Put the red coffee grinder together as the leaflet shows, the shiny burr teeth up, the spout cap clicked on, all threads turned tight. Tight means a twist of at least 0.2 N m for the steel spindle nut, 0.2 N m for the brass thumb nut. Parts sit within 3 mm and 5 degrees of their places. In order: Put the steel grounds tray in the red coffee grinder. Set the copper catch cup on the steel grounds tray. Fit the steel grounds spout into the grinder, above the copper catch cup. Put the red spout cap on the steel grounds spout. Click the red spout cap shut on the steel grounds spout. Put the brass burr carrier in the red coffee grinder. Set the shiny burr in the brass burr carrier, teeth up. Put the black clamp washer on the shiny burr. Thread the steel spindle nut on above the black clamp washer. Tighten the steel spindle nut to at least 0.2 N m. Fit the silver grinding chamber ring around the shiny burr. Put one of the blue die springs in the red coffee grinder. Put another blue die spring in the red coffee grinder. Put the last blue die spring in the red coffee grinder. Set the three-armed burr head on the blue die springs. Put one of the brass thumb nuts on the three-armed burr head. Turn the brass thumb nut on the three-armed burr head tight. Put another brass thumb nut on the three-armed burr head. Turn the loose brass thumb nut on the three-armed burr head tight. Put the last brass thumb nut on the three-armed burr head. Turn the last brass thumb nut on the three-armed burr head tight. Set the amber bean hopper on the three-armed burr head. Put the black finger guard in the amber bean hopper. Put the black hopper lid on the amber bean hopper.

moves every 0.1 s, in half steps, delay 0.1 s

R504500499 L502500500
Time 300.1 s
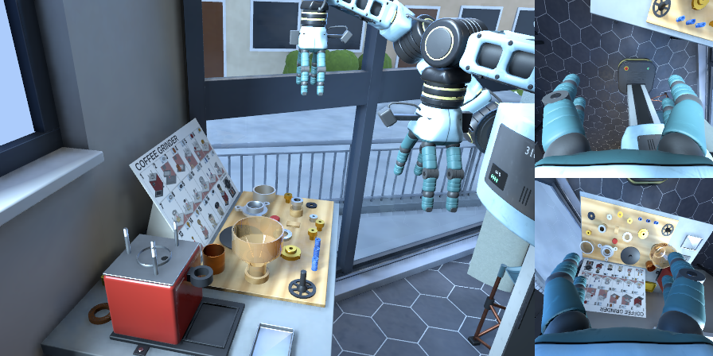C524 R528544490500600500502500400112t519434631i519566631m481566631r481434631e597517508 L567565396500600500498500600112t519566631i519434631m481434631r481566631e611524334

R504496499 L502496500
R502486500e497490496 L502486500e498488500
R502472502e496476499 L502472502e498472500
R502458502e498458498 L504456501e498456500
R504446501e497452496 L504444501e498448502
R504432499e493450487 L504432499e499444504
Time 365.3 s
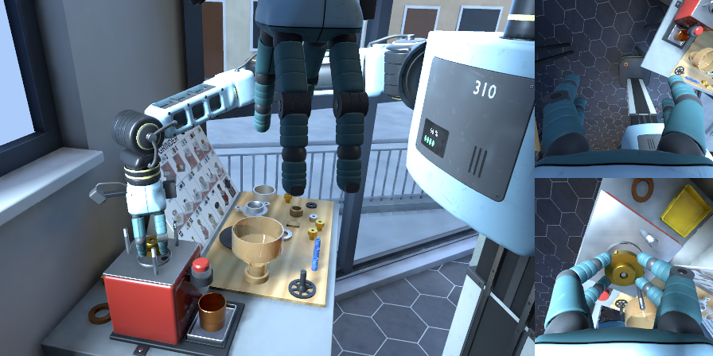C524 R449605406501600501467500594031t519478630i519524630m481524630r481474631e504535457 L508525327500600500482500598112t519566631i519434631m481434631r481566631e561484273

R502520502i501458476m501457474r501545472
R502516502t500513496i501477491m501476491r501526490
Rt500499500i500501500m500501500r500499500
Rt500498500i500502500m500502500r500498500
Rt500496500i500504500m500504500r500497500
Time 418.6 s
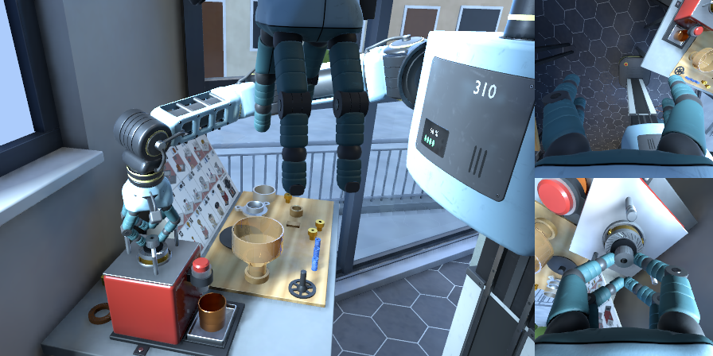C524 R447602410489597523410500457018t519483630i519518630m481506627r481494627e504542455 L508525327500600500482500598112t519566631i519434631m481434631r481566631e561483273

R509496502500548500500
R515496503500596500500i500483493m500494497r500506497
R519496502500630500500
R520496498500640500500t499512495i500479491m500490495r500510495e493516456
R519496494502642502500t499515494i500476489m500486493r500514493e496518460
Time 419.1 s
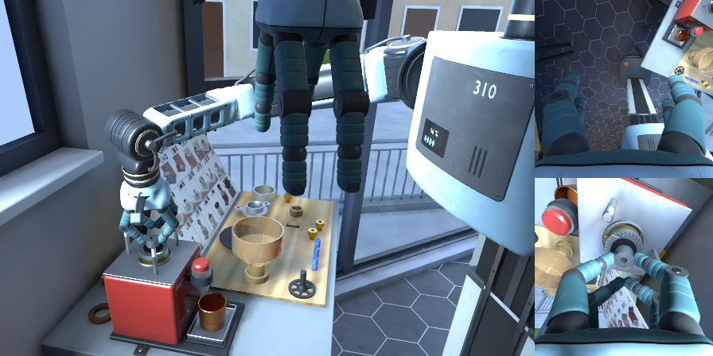C524 R449602411500597525400500498019t519483630i519518630m481506627r481494627e504542451 L508525327500600500482500598112t519566631i519434631m481434631r481566631e561483273

R519498492502644500500t500518492i501472486m500483490r500517490
R516496489500644500500t500521491i501470484m500480488r500520488
R514496487500644500500t500522489i501467481m500478485r500522485
R509496486500642502500t500523489i501466480m500477484r500523484
R507496484500642502500i501467480m500478485r500522485
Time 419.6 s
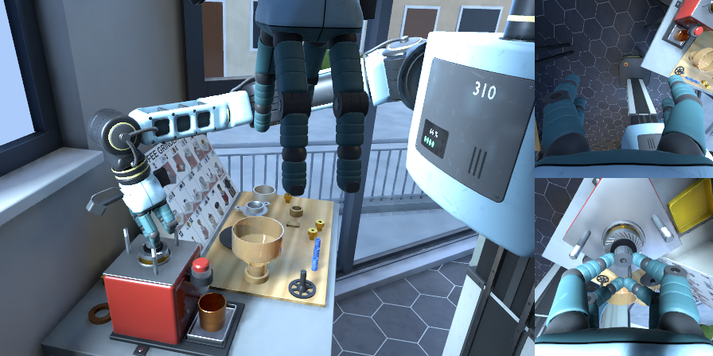C524 R453602409523597513449500586017t518483630i519516630m481505627r481495627e503546446 L508525327500600500482500598112t519566631i519434631m481434631r481566631e561484273

R503496483500644502500
R499496484500644500500
R495496487500644500500
R491496487500644500500e524530538
R488496490500644500500e526530538
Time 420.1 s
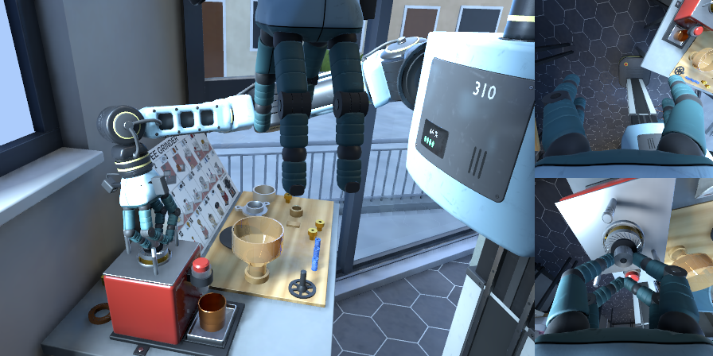C524 R453602404523597488548500588017t518483630i519516630m481505627r481495626e506550452 L508525327500600500482500598112t519566631i519434631m481434631r481566631e561484273

R487496494500644500500e530532537
R485496497500644500500
R486496501500644502500
R485496505500644502500t500522490i501468481r500522486
R485496509500644502500
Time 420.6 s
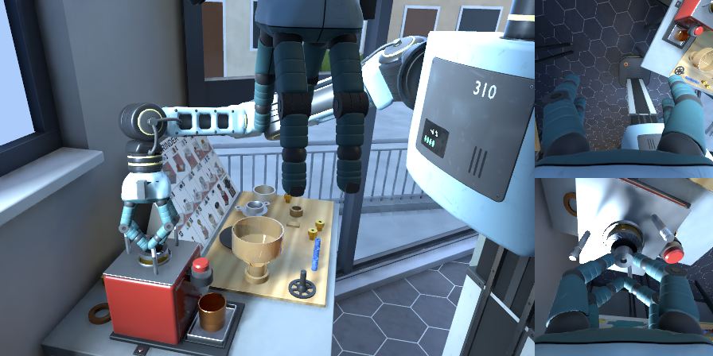C524 R449602402501597475600499501017t518483630i519516630m481505627r481495626e512556460 L508525326500600500482500598112t519566631i519434631m481434631r481566631e561484273

R488496513500644502500
R491496514500642502500
R493496518500642502500
R496496519500644500500t500516493i501475487m500484490r500516490
R500496518500644500500t500505498i500491497m500494497r500506497e496522458
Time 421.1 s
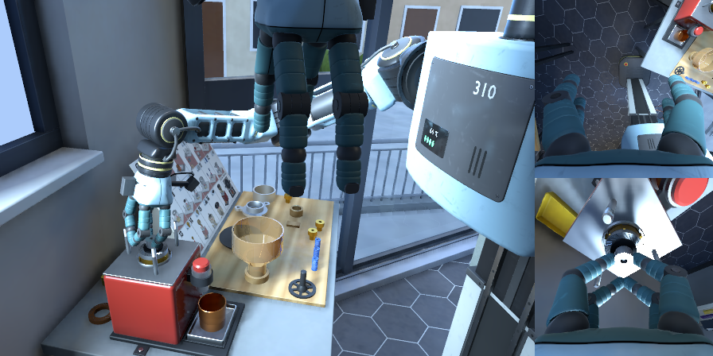C524 R445602404478597487551500414017t518484630i519517630m481505627r481495627e515560461 L508525326500600500482500598112t519566631i519434631m481434631r481566631e561484273

R503496518500636500500t500499500i500501500m500501500r500499500
R505496513500596502500t500496500i500502500m500503500r500497500
R505498507502552502500i500502499m500503500r500497500
hold
Rt500501500
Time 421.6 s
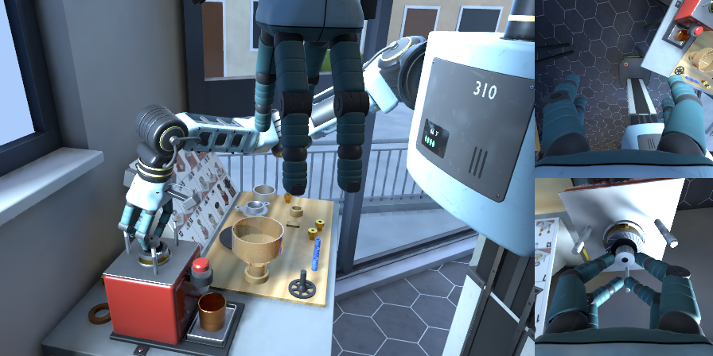C524 R445601408475597507471500404025t518480630i519521631m481508627r481492627e515564455 L508525327500600500483500598112t519566631i519434631m481434631r481566631e561484273

hold
hold
R502498500i500499500
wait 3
R506490497500484500500
R511482494500462500500
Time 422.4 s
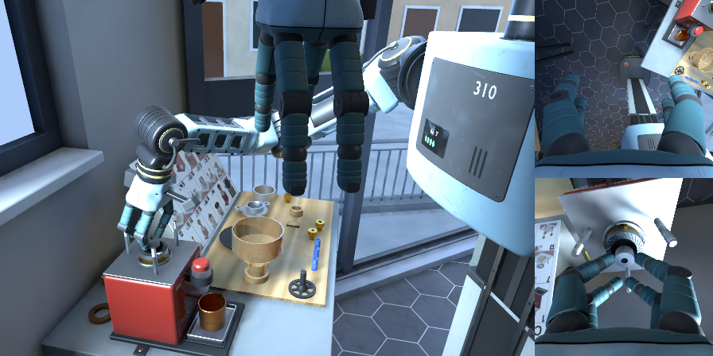C524 R445602408475597508469500405024t518481630i519521630m481509627r481491627e514564454 L508525327500600500482500598112t519566631i519434631m481434631r481566631e561484273

R513478491500422500500
R513480491500388500500i500499500
R511486492500366500500t500499501i500500501m500507502r500493502
R509492494500356498500t500498501i500501501m500510503r500490503
R507496495500354498500t500498501m500510503r500490503
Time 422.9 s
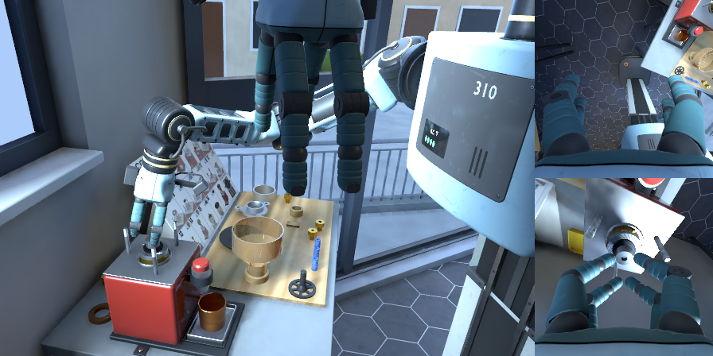C524 R447598406475597494526501403023t518481630i519520630m481510628r481490627e515561461 L508525327500600500482500598112t519566631i519434631m481434631r481566631e561484273

R506498497498354498500t500498500m500507502r500493502
R507498496498354500500
R508498498498354500500m500503501r500497501
R510498498498352500500
R510498500498352500500
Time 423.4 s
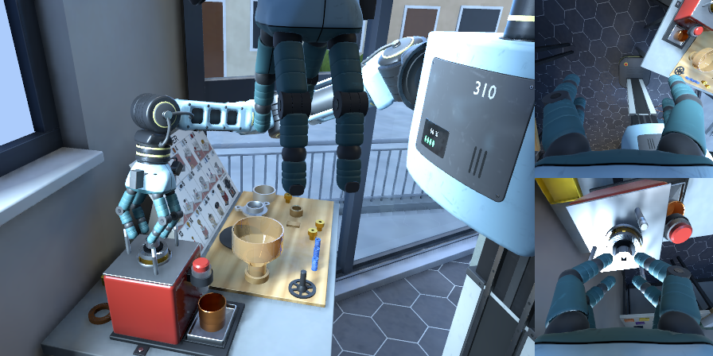C524 R449598404494597476597500476027t518478631i519521631m481521631r481479630e513556463 L508525327500600500482500598112t519566631i519434631m481434631r481566631e561484273

R508498500498352500500
R509498502500354502500
R507498505500354502500
R507496507500354502500
R505496507500352500500
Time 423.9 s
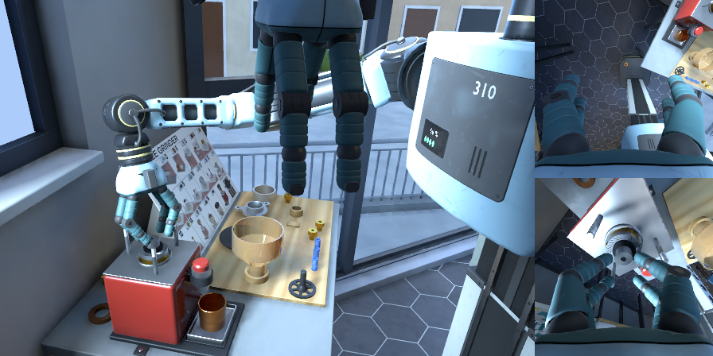C524 R451598405519597483567500574027t518478631i519521631m481522631r481478631e506549453 L508525327500600500482500598112t519566631i519434631m481434631r481566631e561484273

R505496507500352500500
R504498507500352500500
R502498508500354500500e494488469
R500498508500354500500
R497498507500354500500
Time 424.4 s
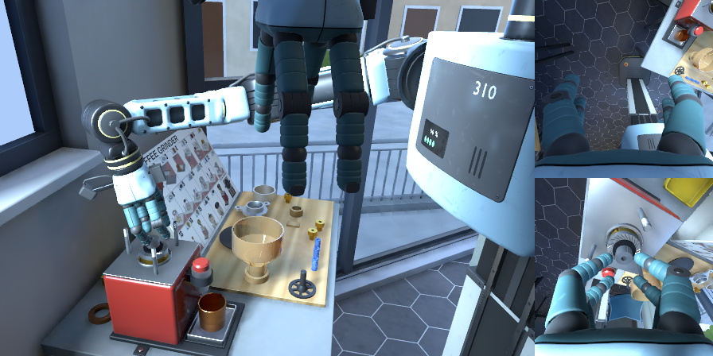C524 R451598407524597508467500594027t518478631i519521631m481522631r481478631e503544444 L508525327500600500482500598112t519566631i519434631m481434631r481566631e561484273

R497498507500352500500
R497500505500352500500
R495504507500354500500
R495510507500360500500
R494516511500386500500
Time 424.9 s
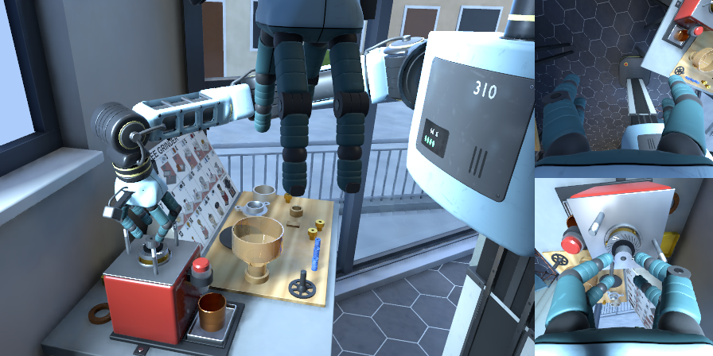C524 R449598408504597525401500515027t518478631i519521631m481522631r481478631e503542448 L508525327500600500482500598112t519566631i519434631m481434631r481566631e561484273

R494520511500418500500t500504500i500495500m500495500r500505500
R496516509500452498500
Rm500495500
Rt500504499i500492498m500493498r500507498
Rt500516494i500474488m500476489r500524489
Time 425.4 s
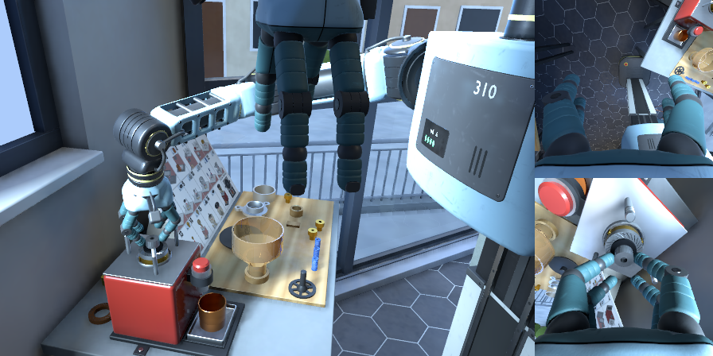C524 R447601410489597523409500458022t518481631i519519631m481517631r481482631e504542454 L508525327500600500482500598112t519566631i519434631m481434631r481566631e561484273

Rt500526487i500460475m500463476r500536477
Rt501528484i500457470m500466474r500533475
Rt501527486i500460474m500474481r500526482
Rt501525488i500462476m500476483r500524484
R508498498500526500500i500461475m500475483r500525483
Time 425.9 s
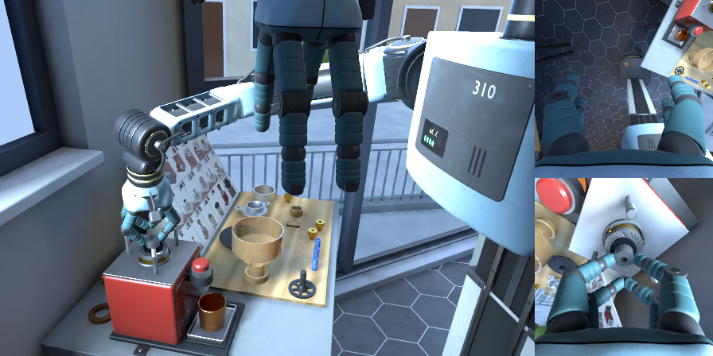C524 R447602411489597523409500458017t519484629i519517631m481505626r481495626e504542455 L508525327500600500483500598112t519566631i519434631m481434631r481566631e561484273

R512498498500570500500i500461476r500524484
R516498499500612500500t500524489i500462476m500476484
R520498496500634500500t500523489i500462477
R519498492500642500500i500463478r500523485e495518456
R518498488500644500500i500464478m500477485
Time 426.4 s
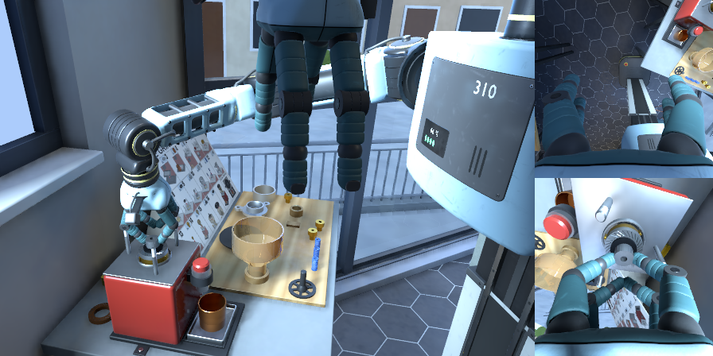C524 R449602411500597525400500497017t519484630i519516631m481505626r481495626e503543450 L508525327500600500482500598112t519566631i519434631m481434631r481566631e561484273

R516498487500646500500t500523489r500522486
R513498483502646502500i500465479m500478485
R509498482502646500500
R504498481500646500500t500523490m500478486
R500498482500646500500
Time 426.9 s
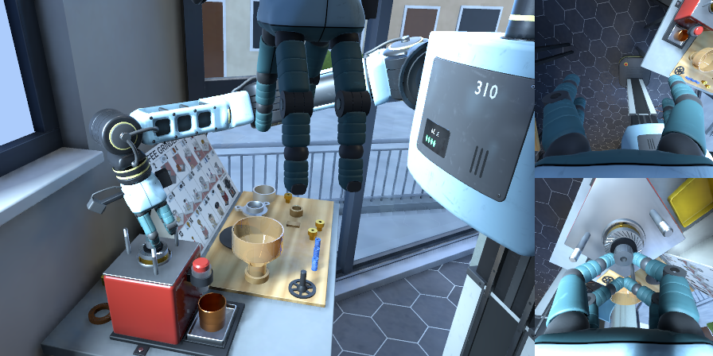C524 R453602408523597512457500590017t518483630i519516631m481505627r481495626e504546446 L508525327500600500482500598112t519566631i519434631m481434631r481566631e561484273

R497498482500646502500
R493498483500646500500t500522490i501466480m500479486r500521487
R489498486500646500500e524530540
R486498489498646500500t501521491i501467482m500480488r500519489e527534542
R484498493498646500500t501520491m500481488e529534541
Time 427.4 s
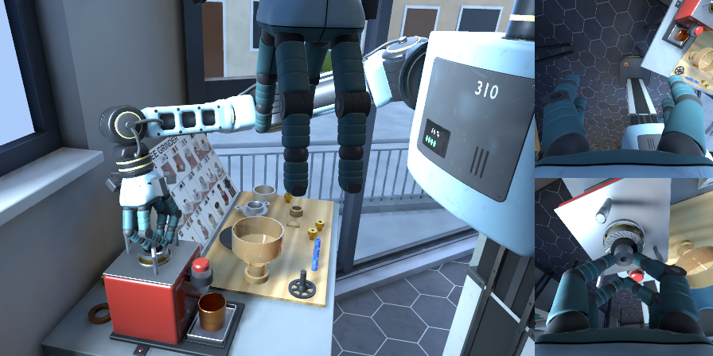C524 R453602404521597486557499582017t518483630i519517631m481505627r481495626e506550452 L508525326500600500482500598112t519566631i519434631m481434631r481566631e561484273

R483498497500646500500i500468482
R484500501500646500500t500519492i500468483m500482489r500518489
R483498505500646500500
R485498509498646500500i500469484m500483490r500517490
R486498513498646500500t501519492
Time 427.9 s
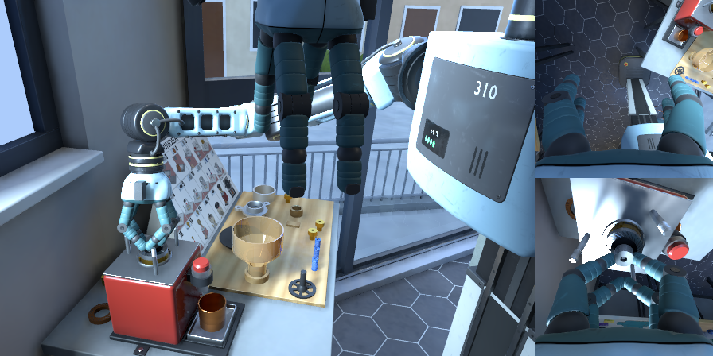C524 R449602402498597475600500492017t518483630i519517631m481505627r481495627e512557460 L508525326500600500482500598112t519566631i519434631m481434631r481566631e561484273

R489498514498646500500t501518492i500470484m500484490
R493498518500646500500r500516491e509524486
R496498519500646500500
R500500520500646500500t500509497i500484494m500492496r500508496
R504498520500646502500t500501500i500499500m500500501r500501500
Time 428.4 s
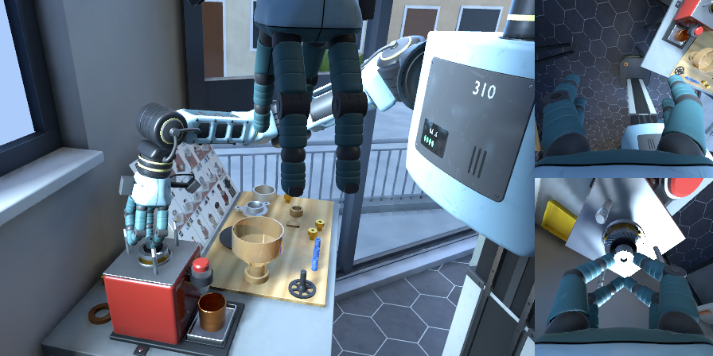C524 R445602404477597489542500409018t518483630i519517631m481505627r481495627e515561460 L508525326500600500482500598112t519566631i519434631m481434631r481566631e561483273

R505498515500620502500t500498500i500502500m500502500r500498500
R506498509502576502500t500496500i500503500m500504500r500496500
hold
R500500502500510500500t500499500
Ri500501500m500508502r500493502
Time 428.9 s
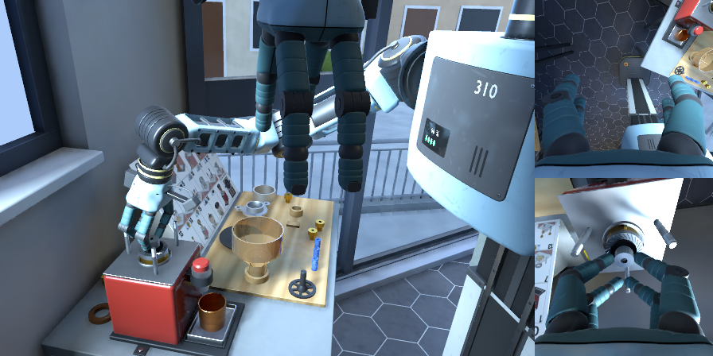C524 R445602408475597508470500405025t518479630i519521631m481509628r481491627e514564454 L508525327500600500483500598112t519566631i519434631m481434631r481566631e561483273

Rt501500501m500510503r500491503
R504496501500496500500m500509503r500490503
R508488498500484500500t500499501m500507502
R511482494500462500500t500499500r500495501
R513478493500424500500i500501500
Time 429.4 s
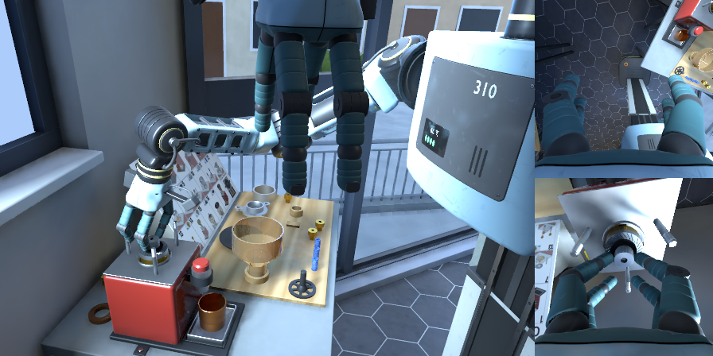C524 R445601407475597507471500404026t519479631i519521631m481519631r481481630e514564454 L508525327500600500482500598112t519566631i519434631m481434631r481566631e561483273

R513480491500390500500
R511486494500366500500m500501500
R509494494500356500500
R507498495500354500500
R507498495500354500500
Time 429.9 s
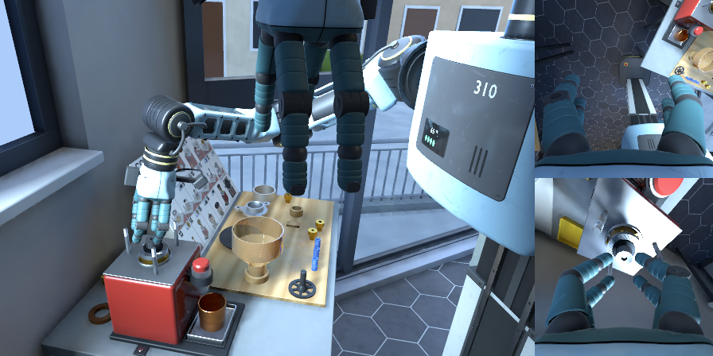C524 R447598405477597489545500411028t519478631i519522631m481522631r481478631e515560462 L508525327500600500482500598112t519566631i519434631m481434631r481566631e561483273

R507498496498354500500
R508498498498352500500
R508498500498352500500
R508498500500352500500
R510498500500354500500e465474446
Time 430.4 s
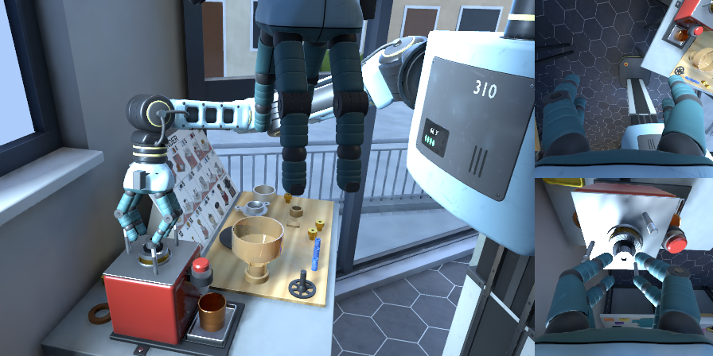C524 R449598404500597474600500497028t519478631i519522631m481522631r481478631e512555462 L508525327500600500482500598112t519566631i519434631m481434631r481566631e561483273

R509496502500354500500e466470439
R509496504498354500500e467470437
R507496507498352502500
R505498507500352502500
R504498507500352502500
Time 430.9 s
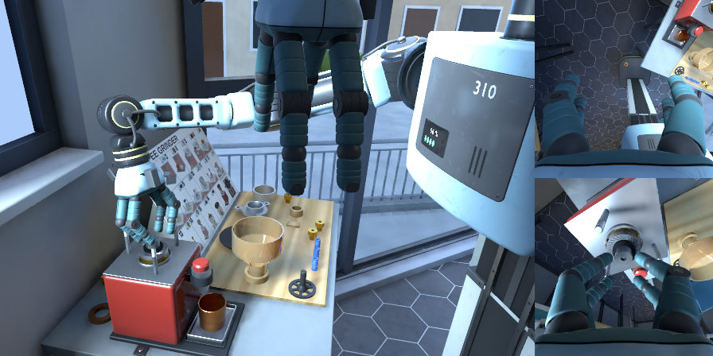C524 R451598405523596487550500587028t519478631i519522631m481522631r481478631e505548451 L508525327500600500482500598112t519566631i519434631m481434631r481566631e561483273

R504498507500354500500
R502498508500354500500
R499498506500354500500
R499498506500352500500
R497498505500352500500
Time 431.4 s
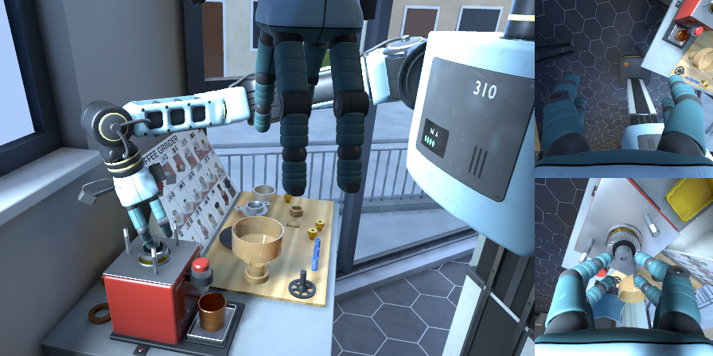C524 R451598407523597511457500590028t519478631i519522631m481522631r481478631e502543443 L508525327500600500482500598112t519566631i519434631m481434631r481566631e561483273

R497498505500354500500
R495504507500354500500
R496510509500360500500e509500545
R494518511500384500500e510504541
R492520512500416500500t500505500i500494499m500495500r500504500e510508531
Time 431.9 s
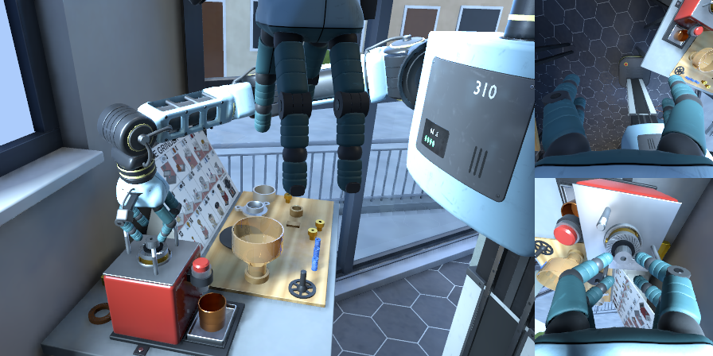C524 R449599409498597526400500495028t519478631i519522631m481522631r481478631e503541450 L508525327500600500482500598112t519566631i519434631m481434631r481566631e561484273

R496516509500452500500
Rt500505500i500494500r500504500
Rt500501500i500500501m500496500r500504500
Rt500506498i500491497m500492497r500508498
Rt500517492i500474487m500476488r500523489
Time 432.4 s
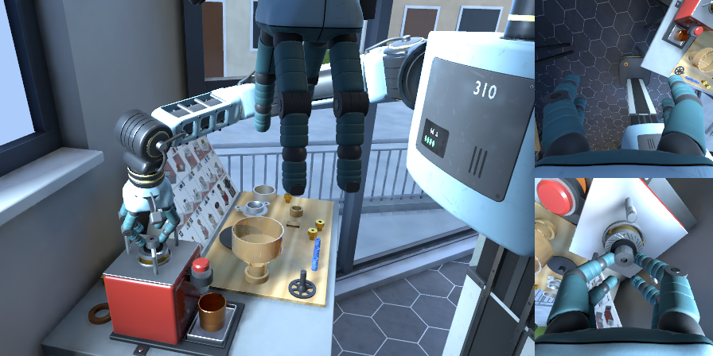C524 R447602410489597523410500457021t519482631i519519632m481517631r481483631e504542455 L508525327500600500482500598112t519566631i519434631m481434631r481566631e561484273

Rt500526486i500461476m500466478r500534479
Rt500523488i500465479m500475484r500525484
Rt500520490i500468482m500482489r500518489
R504498501500526500500t500519492i500470484m500484491r500516491
R509498502500570500500t500518492m500485491r500515491
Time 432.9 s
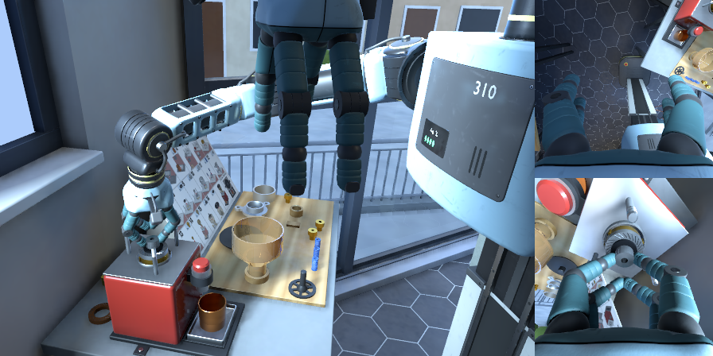C524 R448602410489597523409500457016t519485630i519517631m481504626r481494626e505542455 L508525327500600500482500598112t519566631i519434631m481434631r481566631e561484273

R515498501500612500500i500471485m500485492
R518498498500634500500t500517492m500486492r500514492
R518498497500642500500
R517498495500644500500t500517493i500472486
R517498491500644500500t500518492
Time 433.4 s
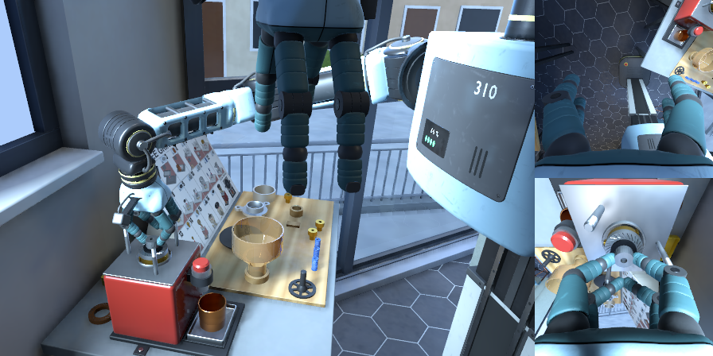C524 R450602410507597525404500528017t518484630i519517631m481505626r481494626e503544448 L508525327500600500482500598112t519566631i519434631m481434631r481566631e561484273

R514498487500644500500t500519492i500472485m500485492r500515492
R511498486500644500500
R507498484500644500500
R505498483500644500500e511524516
R501498484500644500500e515528526
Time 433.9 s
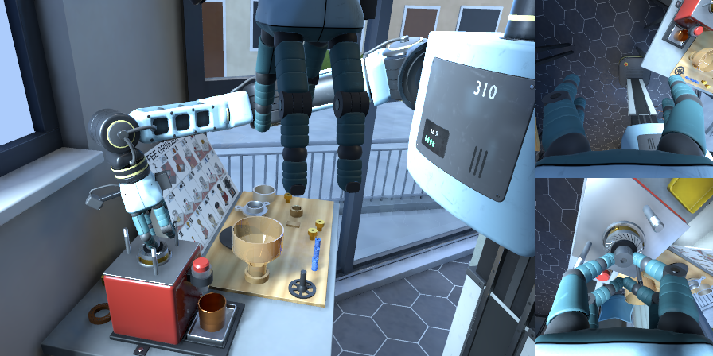C524 R453602407525597506477500597017t518484630i519516631m481505626r481494627e504546446 L508525327500600500482500598112t519566631i519434631m481434631r481566631e561484273

R497498484500644500500e519530533
R493498485500644500500t500517493i500473486m500487492r500514492e522530539
R489498488500644500500e524530540
R488498490500644500500
R487498494500644500500
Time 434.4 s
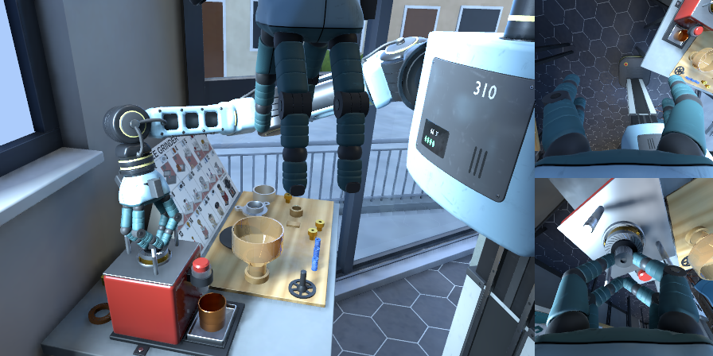C524 R452602403517597482573500568017t518484630i519517631m481505626r481494627e508552454 L508525327500600500482500598112t519566631i519434631m481434631r481566631e561484273

R485498497498644500500
R486498501498644500500
R485498505498644500500
R487498509500644500500
R488498511500644500500e513524495
